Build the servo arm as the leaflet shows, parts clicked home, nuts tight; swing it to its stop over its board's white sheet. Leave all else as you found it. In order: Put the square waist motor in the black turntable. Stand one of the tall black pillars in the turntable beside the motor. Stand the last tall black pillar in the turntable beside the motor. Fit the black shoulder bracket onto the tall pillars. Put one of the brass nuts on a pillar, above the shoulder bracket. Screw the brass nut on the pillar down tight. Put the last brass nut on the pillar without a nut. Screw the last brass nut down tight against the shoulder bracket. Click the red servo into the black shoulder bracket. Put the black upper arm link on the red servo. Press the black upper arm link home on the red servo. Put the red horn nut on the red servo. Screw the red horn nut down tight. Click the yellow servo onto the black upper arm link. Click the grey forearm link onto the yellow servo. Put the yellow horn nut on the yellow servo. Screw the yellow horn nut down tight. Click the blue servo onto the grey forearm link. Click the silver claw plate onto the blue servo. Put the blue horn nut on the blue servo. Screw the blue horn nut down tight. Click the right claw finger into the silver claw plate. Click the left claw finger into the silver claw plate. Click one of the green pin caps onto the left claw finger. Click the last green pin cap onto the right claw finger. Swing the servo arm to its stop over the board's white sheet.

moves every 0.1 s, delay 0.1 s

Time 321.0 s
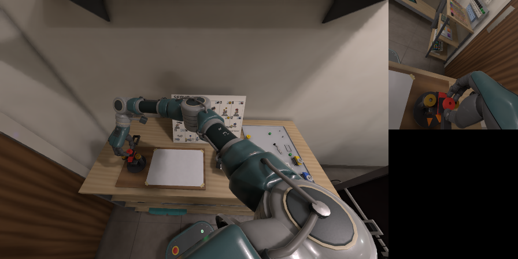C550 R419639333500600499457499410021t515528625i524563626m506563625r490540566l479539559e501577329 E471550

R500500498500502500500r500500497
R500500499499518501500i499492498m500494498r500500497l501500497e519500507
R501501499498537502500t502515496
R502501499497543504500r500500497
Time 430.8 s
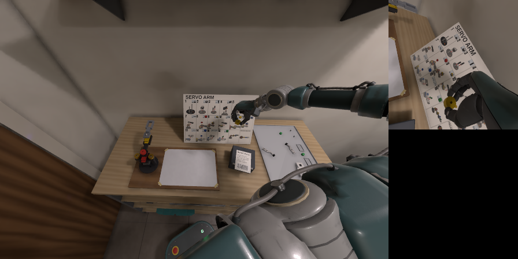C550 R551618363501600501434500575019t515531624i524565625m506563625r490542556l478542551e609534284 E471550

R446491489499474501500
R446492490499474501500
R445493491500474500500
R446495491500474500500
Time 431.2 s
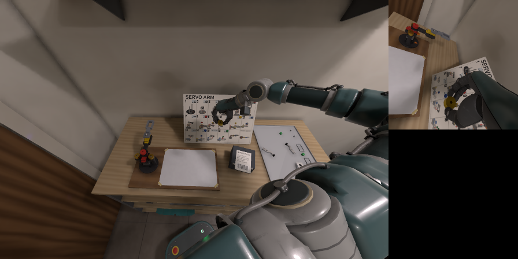C550 R527615358501600500410501543019t515531624i524565625m506563625r490542556l478542551e608548293 E471550

R446496492500474501500
R445496493500474501500
R445497493500474500500e457544539
R445499493500474500500
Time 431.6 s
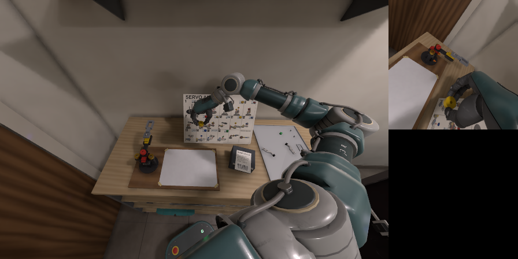C550 R504613355500600500400500505019t515531624i524565625m506563625r490542556l478542551e596571308 E471550

R446500494501474500500
R446501495501474500500
R446502496500473500500
R446504497500473500500
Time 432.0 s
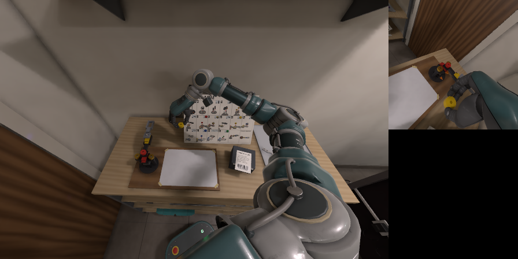C550 R481614353500600500406500465019t515531624i524565625m506563625r490542556l478542551e573585324 E471550

R446505498501474500500t500512497m500495498r500501500
R447506498501474500500
R448508499501474500500
R449510501501475500500
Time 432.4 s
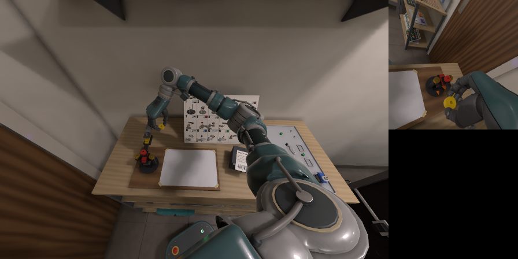C550 R458617353500600500428500431019t514531624i524565625m506564625r490543556l478542551e543588332 E471550

R455513502501478500500
R463515502501482500500
R476518501501488500500
R488518500500494500500
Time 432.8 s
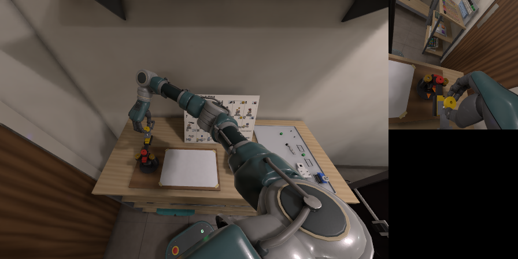C550 R440623354500600500453500412019t514531624i524565625m506564625r490543556l478542551e516584332 E471550

R496511500500498500500
hold
hold
R500500498501500500500
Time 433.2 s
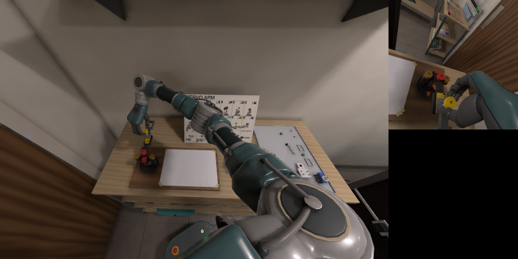C550 R438627355500600500456500410019t514531624i524565625m506564625r490543556l478542551e509584330 E471550

hold
hold
R500501498
R500503498
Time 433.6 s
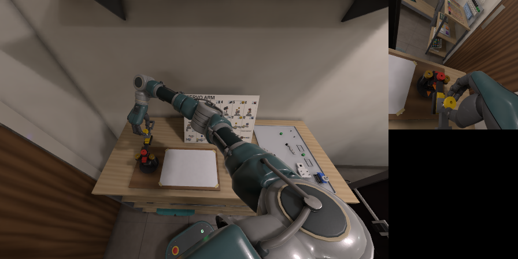C550 R438627355500600500456500410019t514531624i524565625m506564625r490543556l478542551e509584330 E471550

R500504498
R500503498t502512496
R500503498
R500503498
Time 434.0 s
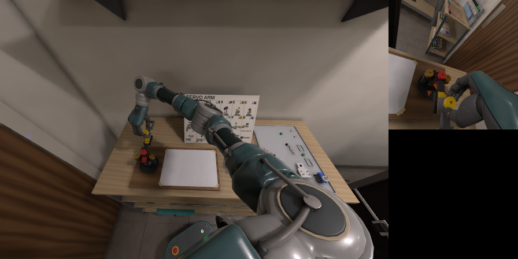C550 R438629355501600500456500410019t514531624i524565625m506564625r490543556l478542551e509585330 E471550

R500502498
hold
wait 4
R501499499
hold
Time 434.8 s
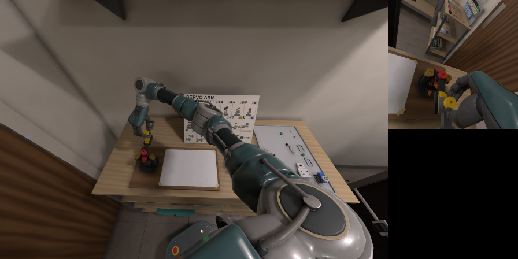C550 R438630355501600500456500410019t514531624i524565625m506564625r490543556l478542551e510585330 E471550

hold
hold
R500501498
R500502498500502501500
R500501498500516501500e518507503
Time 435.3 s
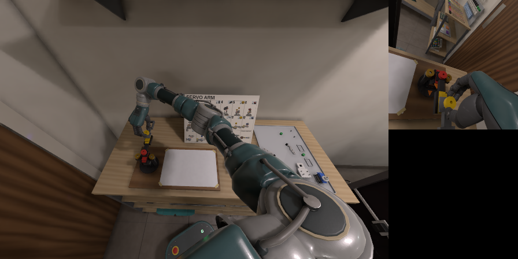C550 R438630355500600500456500410019t514531624i524565625m506564625r490543556l478542551e510586330 E471550

R501500498500530500500t503512497m499494498
R502499498500536500500
R500499498500537501500
R500499498500537501500e534510499
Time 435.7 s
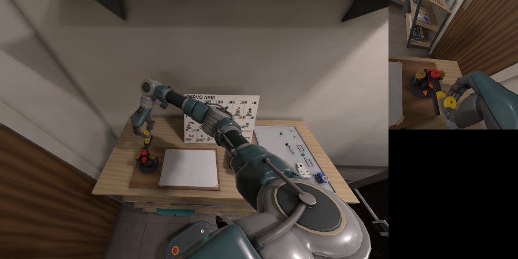C550 R438630355500600500427500432019t515531624i524565625m506564625r490543556l478542551e522590331 E471550

R500500498500536500500
R500500498500535500500
R500499498500534501500
R500499498500534501500
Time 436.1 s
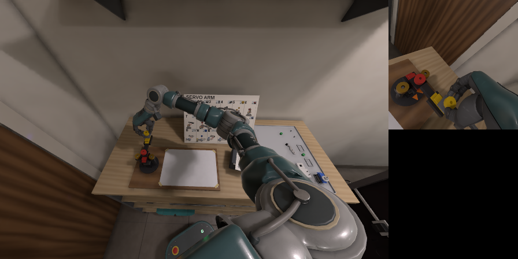C550 R438631355501600500402501480019t515531624i524565625m505563625r490543556l478542551e535594330 E471550

R499499498500534500500
R499500498500534500500
R499500498501535500500t500512497m500496499
R499499498500536500500
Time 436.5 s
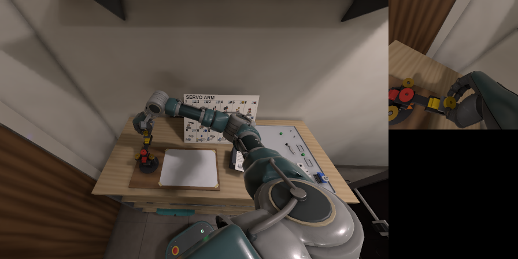C550 R438630355500600500405500531019t516531624i524565625m505563625r490543556l478542551e540597329 E471550

R499499498500536500500
R499499498500537500500
R499500498500539500500e475507496
R498499498500541499500
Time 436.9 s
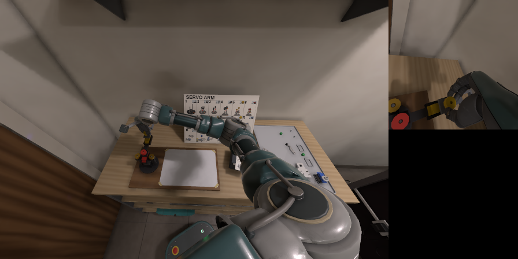C550 R438630355499600500435499576019t514531624i524565625m505564626r490543556l478542551e535601327 E471550

R498499498500542499500
R498499498500544499500
R499499498500544499500
R499499498500539499500e463496494
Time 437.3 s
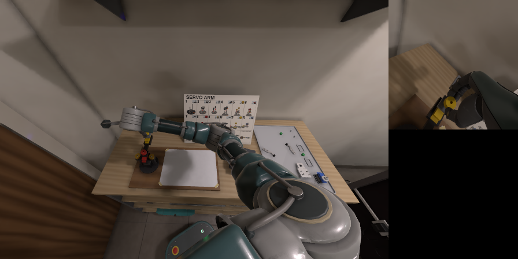C550 R438631355499600500493500600019t514531624i524565625m505564626r490543556l478542551e520604324 E471550

R498501497500534499500e473473509
R498501497499531499500e479449522
R499500498499536499500t502511497m500494498e475433522
R501499499499544499500e466436511
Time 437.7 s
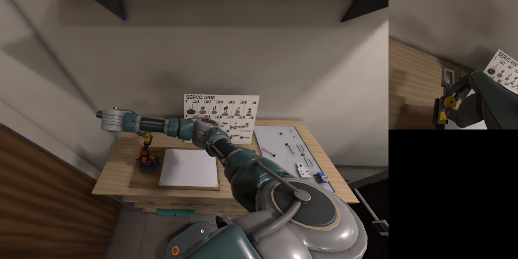C550 R437631354499600501545500589019t513532624i524565625m505565626r490543556l478542551e508594326 E471550

R501498499499535499500e473459501
R500497499499516500500
R501498499
hold
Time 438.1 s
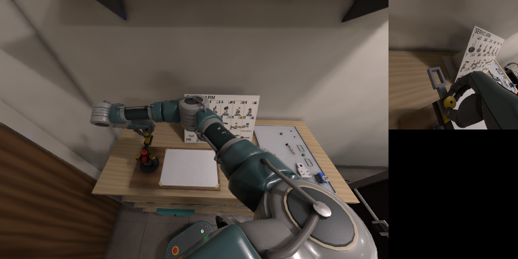C550 R438630354500600501580500560019t513531624i524565625m505564626r490543556l478542551e499576329 E471550

hold
R500499498503499496500t502509498i499495499m500496498e492493498
R499499498505497493500t501503499i500498499m500499499e488487497
R499498498504490495500t500499500i500501500m500501500e497481502
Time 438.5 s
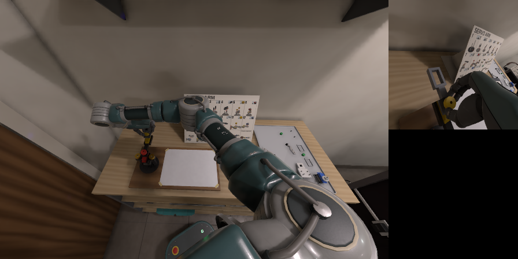C550 R438631354502600502580497560019t514531624i524565625m505563626r490543556l478542551e498575328 E471550

R501498499501481498500i500501500m500502500
R502497499500467500500t499498500i500501500m500502500e525484513
R502498498500455500500t499498500i500502500m500503500
R502499498500450500500t499497500i500503500m500504500
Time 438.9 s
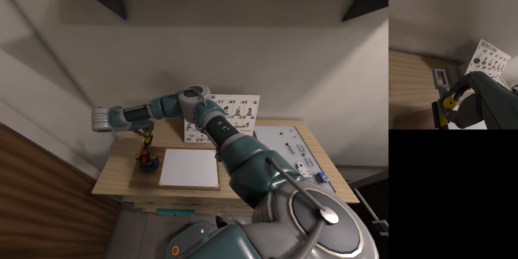C550 R438630354504600507558492581023t514529624i524566625m505566626r490543556l478542551e502568332 E471550

R501500498500449500500t499497500i500501500m500503500
R501499499500449500500t500497500i500501500m500502500r500499502l500499501
R501499499500448500500t501498500l500498504
R500499499499448500500m501500500r500498506l501497504e550490504
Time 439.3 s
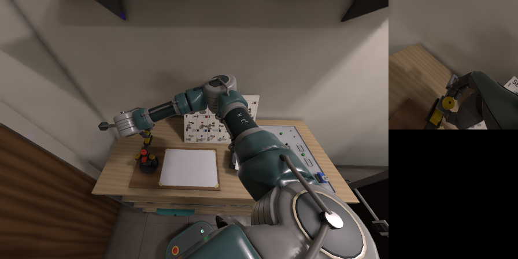C550 R438630355499600508486492599029t513525624i524569625m505569626r490543556l478542551e522563338 E471550

R500500499499450501500r500499504l501498505
R500499499500454501500t501500500e531488500
R501498499500459501500r500500502
R500499500499466501500r500500502l500500502
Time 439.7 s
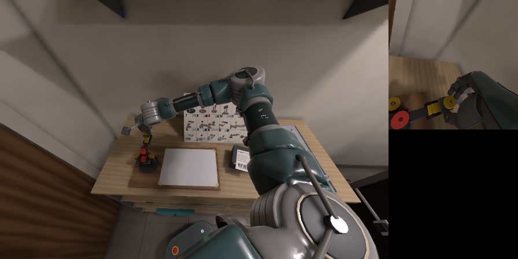C550 R438629354495600505418493557030t514524624i524569625m506569626r490541562l479539556e540556338 E471550

R500500500499472501500
R499498501500476501500r500500502l500500502
R499499501501477501500r500500502e503511500
R499500500500476500500e504532500
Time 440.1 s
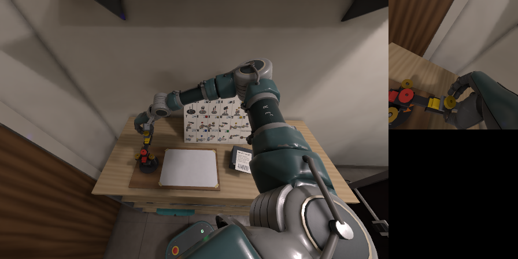C550 R438630355493600502403493523030t515524624i524569625m506570626r490541564l478539558e541553338 E471550

R499501499500474500500r500499501e504542498
R499500498500470500500r500499501e494545497
R499501499500463500500
R499502498501456499500
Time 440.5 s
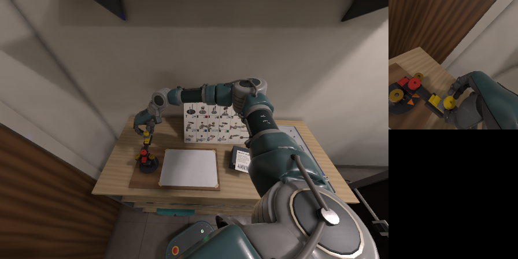C550 R438630355493600499402493484030t515524624i524569625m506569626r490540566l478539559e541568337 E471550

R498500498502452497500
R498499498503459496500l500500501
R498499498502478498500
hold
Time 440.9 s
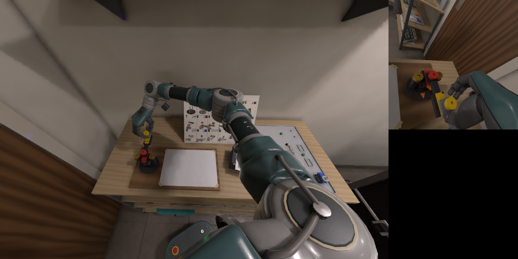C550 R438630354497600497431496427030t515524624i524569625m506569626r490540566l478539559e523574336 E471550

hold
R501499499501500499500
Rt500505500i500495500m500494499
Ri500490500
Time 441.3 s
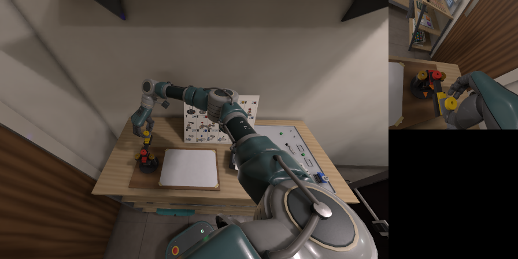C550 R438630354498600498436497424030t515524624i524569625m506569626r490540566l478539560e521574336 E471550

Ri500495500m500494500
Rt500504500i499494500m500501500
Rt500503499i499498499m500499499
Rt501508498i499496499m500496498r500501498l501500498
Rt501509497i499495498m500493498r500500497
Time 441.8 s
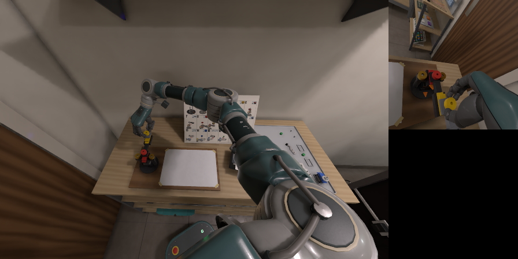C550 R438630354498600498436497424020t515530624i524563626m506566625r490540565l479539559e521574336 E471550

Rl501501497
R500500499499509501500i499494498r500500497l501500497
R501500499498528503500r500500497
R502500500498541504500t501510498l500500498e546500503
R502499499499542503500t501511497i499494498m500494497r500500497l500500498
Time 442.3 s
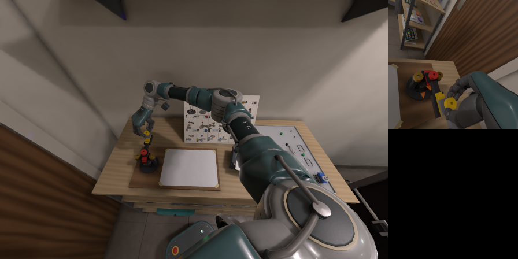C550 R438630355496600497422495437019t515530624i524562625m506565625r491540562l479539556e528575337 E471550

R501500499500538501500t501512497i499492498m499492497l500500498
R500500499500535500500m499490496r500500497l500501498
R500499499500533500500i498491498r499501498l500501498
R500500499501530501500m500491497l500501498
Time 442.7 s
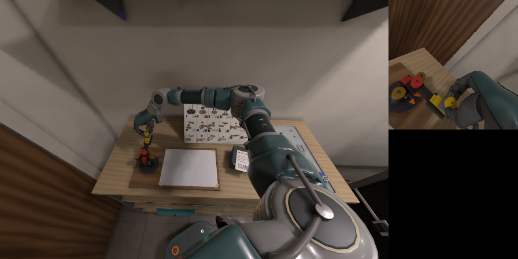C550 R438630355494600500401494490018t515531624i525563626m506566625r491540559l479539554e542570337 E471550

R501500499501529501500t502511497m500492497r499501499
R501500498500530500500
R500500498500531500500i498491497r500501499l500501499
R500500498501535500500
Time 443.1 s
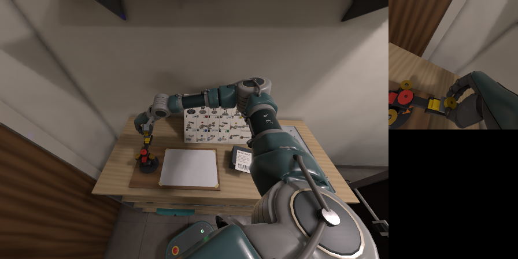C550 R438630355493600503406493534018t515531624i525563626m506565625r490541557l479540552e544566338 E471550

R499500499501540500500
R499500499501545500500t501511497r500502499
R499499499501548499500e461513499
R498499499501550499500
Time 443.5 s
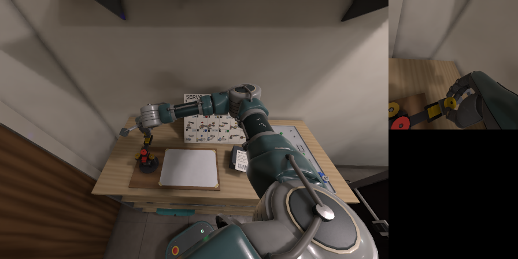C550 R438630355495600506441492581018t515531624i525562626m506565625r490542556l478541551e537572337 E471550

R498499499501552500500e449509494
R499499499501552500500
R499499499500552499500e447511486
R499500499500552499500e448499485
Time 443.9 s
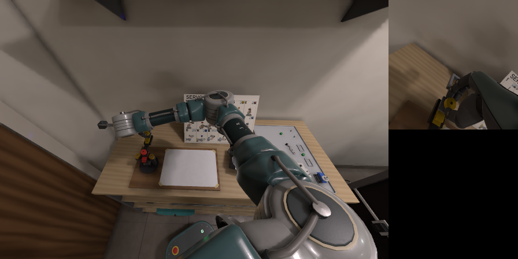C550 R438631355500600508514492599018t515530624i524562625m506564625r490543556l478541551e517577335 E471550

R500500498500552499500e449484485
R500499499500552499500e451477483
R500499499501547499500e457478482
R500499498501528500500
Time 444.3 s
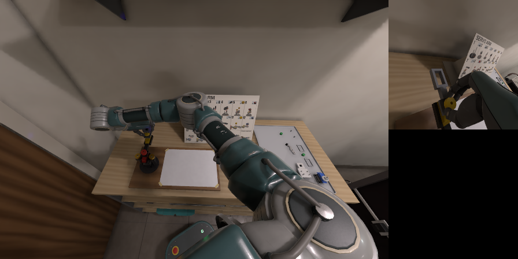C550 R438631354506600504580493560018t515530624i524562625m506564625r490543556l478541551e496572328 E471550

R500498498500509500500
R501499498
hold
Rt501509498i499495498m500495498
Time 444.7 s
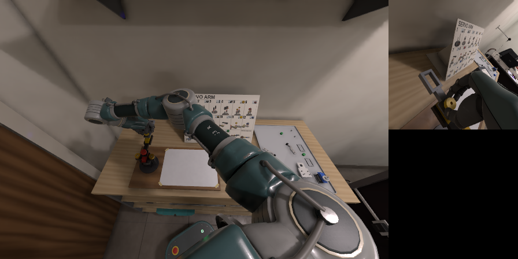C550 R438630354507600503592492538018t515530624i524562625m506564625r490543556l478541551e490569325 E471550

R501499498500499500500t500503500i500498500m500499500e498495499
R501498498500496500500t500499500i500501500m500501500e500490501
R501498498500489500500t500499500i500501500m500502500e504487504
R501498498500479500500t499498500i499502500m500502500
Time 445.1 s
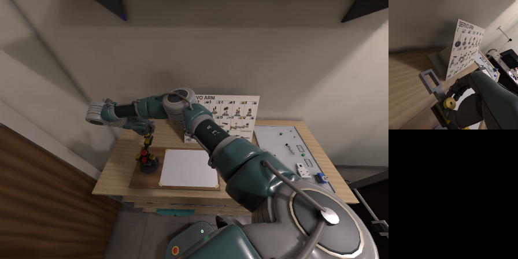C550 R438631354507600503591492540020t515529624i525563626m506565626r490543556l478541551e490567325 E471550

R501497498500465500500t499498500i499502500m500503500
R501498499500454500500t500496500i500504500m500503500
R502499499500449500500e537481517
R502499498500448500500t500498500
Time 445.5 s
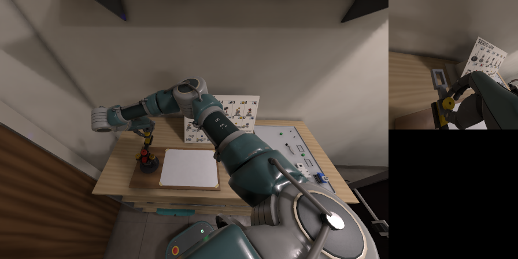C550 R438630354504600507553492584027t515525624i525567626m506568625r490543556l478541551e504559333 E471550

R501499498500448500500i499502500r500499502l501498503
R501500498500448500500r500498506l501498505
R501500499500448500500r500498504l500499504
R501499499499448500500r500499506l500499502e547492504
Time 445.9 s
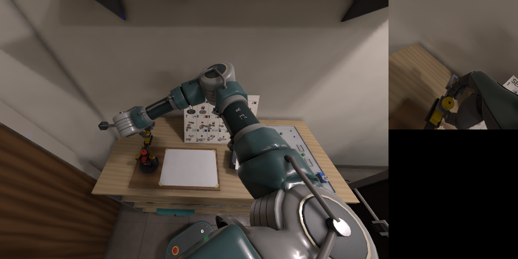C550 R438629355500600509487491599030t515524624i524569626m506569625r490542558l479540553e519555337 E471550

R501499499499449500500r500499505l500500502
R500499500499452501500e531488499
R500499500499461501500
R500499501499469501500i500499499l500500502
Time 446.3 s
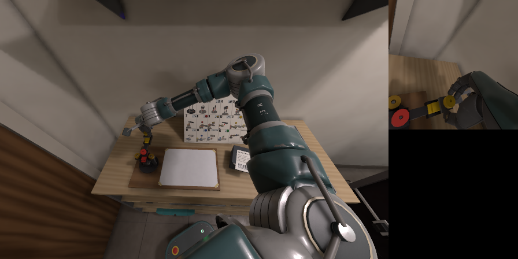C550 R438629354496600506422493562031t515524624i524570626m506569625r490540565l478539557e536550338 E471550

R500499500499473501500
R499498501500478501500m501500500e499491499
R499498501501481501500l501500501e506514502
R499500500501481500500e514533503
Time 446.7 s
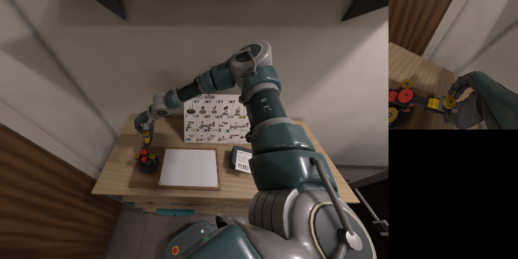C550 R438629355493600502403493525031t515524624i524569625m506569625r490540565l478539558e536544337 E471550

R500501499500477500500e512547503
R500501499500473500500
R499501499500467500500e493544499
R498500498500460500500r500500501
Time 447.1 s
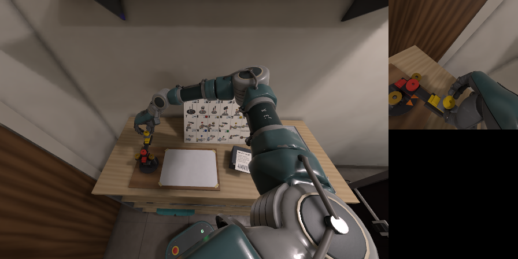C550 R438630355493600500401493492030t515524624i524569625m507569625r490540565l479539559e540560338 E471550

R499501498501454497500
R498500498503452495500
R498499497503466496500
R499499498501486498500
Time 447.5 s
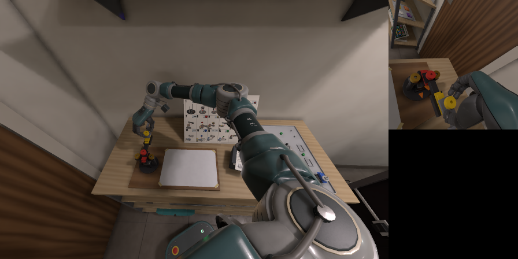C550 R438630355497600498426496433030t515524624i524569625m507569625r490540566l479539559e525571337 E471550

R502499499501497499500
hold
Rt500502500m500498500
Rt500505500i500494501m500495500
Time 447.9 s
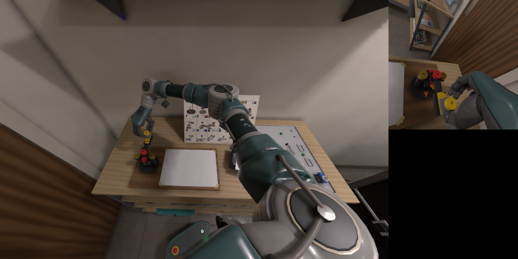C550 R439630354499600498435498424030t515524624i524569625m507569625r490540566l479539559e521571337 E471550

Ri500490501m500495500
Rt500505500i500495500m500494500
Rt500504500i500498499m500500499
Rt501504499i499496499m499498499r500500499
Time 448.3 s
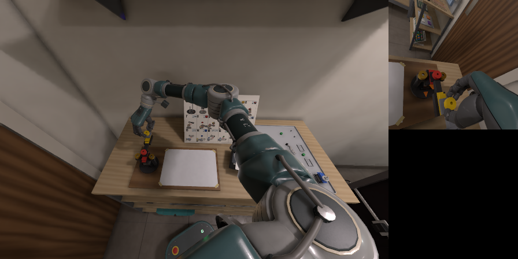C550 R438630354499600498435498424022t515528625i524564626m507565626r490540566l479539559e521571337 E471550

Rt501509497i499493498m499495498r500500497l500500498
Rt501513496i498489497m499491497
R500499499500501500500r500500497l501500497
R500500499499515502500t501513496r500500497e517498502
R501501500497532505500r500500497l501501498
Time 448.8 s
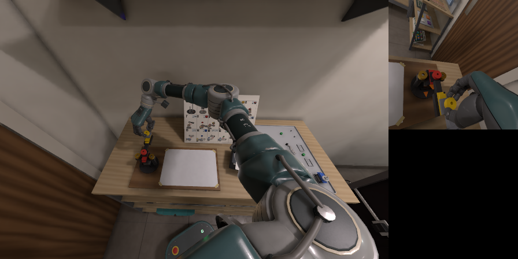C550 R439630354498600498429497430019t515530624i524562626m506564625r490540563l479539556e525570337 E471550

R502500500498538505500r500500497l500500498
R501500500500537502500r500500497l500500498
R500500500500534501500e524485501
R500500500500531501500t502511497r500501497l500501498
